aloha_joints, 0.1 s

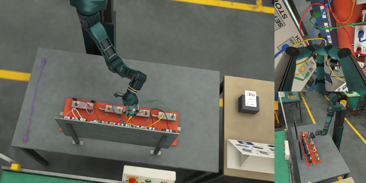R joints -49 37 96 -60 -95 -104, 547 315 183, 55 12 -82, -63 71 -32, 1, tips 0 -11 151, 2 1 147, -12 7 152. Torso joints 666. Base. Camera 1126 323 1927, -39 1 -92, -13 99 6
[-0.854, 0.645, 1.675, -1.054, -1.666, -1.821, 0.01, 0.000, -0.011, 0.151, 0.002, 0.001, 0.147, -0.012, 0.007, 0.152, 0.666, 0.000, 0.000, 0.000]

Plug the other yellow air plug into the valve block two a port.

[-0.835, 0.638, 1.571, -1.084, -1.620, -1.584, 0.00, 0.000, -0.001, 0.146, -0.001, 0.000, 0.144, 0.000, 0.000, 0.144, 0.665, 0.000, 0.000, 0.000]
